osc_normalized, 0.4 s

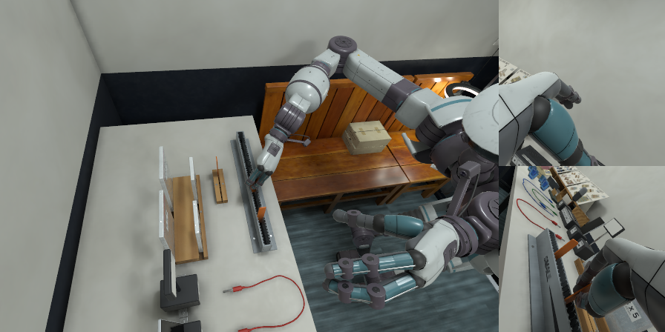R 727 -113 86, 43 19 -89, 35 87 35, 0, tips 20 51 152, 30 65 154, 6 62 153. L 648 241 461, 89 -29 -36, -43 -81 -41, 119, tips 21 14 152, 30 -130 154, 6 -130 154. Base. Camera 831 381 848, -10 -59 -80, -100 6 8

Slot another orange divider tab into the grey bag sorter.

[-0.001, 0.001, 0.012, 0.000, 0.000, 0.000, 1.00, -0.043, -0.060, 0.018, 0.006, 0.067, 0.025, 0.000, 0.025, 0.007, 0.000, 0.000, 0.000, 0.000, 0.000, 0.000, -1.00, 0.000, 0.000, 0.000, 0.000, 0.000, 0.000, 0.000, 0.000, 0.000, 0.000, 0.000, 0.000]
